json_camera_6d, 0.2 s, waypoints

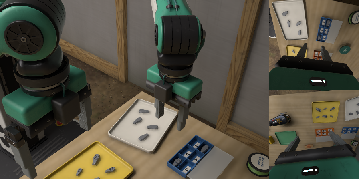R -120 88 466, 0 80 60, 57 -49 66, 110. L 81 66 664, 0 80 59, 73 40 -55, 50. Camera 588, 0 -80 -60
{"right": {"position": [-0.120, 0.088, 0.466], "rotation": [-0.823, -0.343, 0.453, 0.568, -0.494, 0.658], "gripper": 0.110}, "left": {"position": [0.081, 0.066, 0.664], "rotation": [0.680, -0.439, 0.588, 0.734, 0.401, -0.548], "gripper": 0.050}}

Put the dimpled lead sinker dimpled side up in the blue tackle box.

{"done": true}
